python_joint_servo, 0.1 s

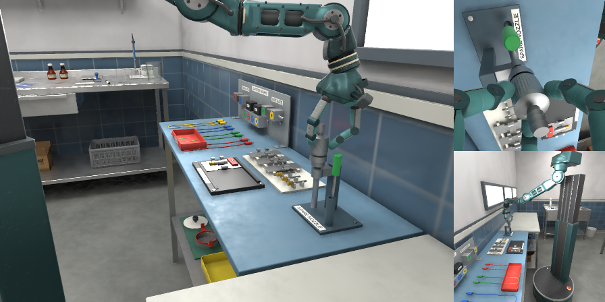R joints 57 53 34 -7 -64 -163, 384 -465 190, -9 27 -96, -30 91 28, 37, tips 0 -27 152, 24 14 152, -23 13 152. Torso joints 843. Base. Camera -304 -742 406, 74 59 -32, 62 -79 0
arm.servo_j([0.988, 0.927, 0.590, -0.120, -1.120, -2.851])
arm.gripper.move(0.037)
arm.move_thumb(0.000, -0.027, 0.152)
arm.move_index(0.024, 0.014, 0.152)
arm.move_middle(-0.023, 0.013, 0.152)
torso.move(0.843)
base.move(0.000, 0.000, 0.000)

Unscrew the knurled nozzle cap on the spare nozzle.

arm.servo_j([0.987, 0.921, 0.602, -0.242, -1.183, -2.511])
arm.gripper.move(0.044)
arm.move_thumb(0.000, -0.031, 0.152)
arm.move_index(0.026, 0.015, 0.152)
arm.move_middle(-0.025, 0.015, 0.152)
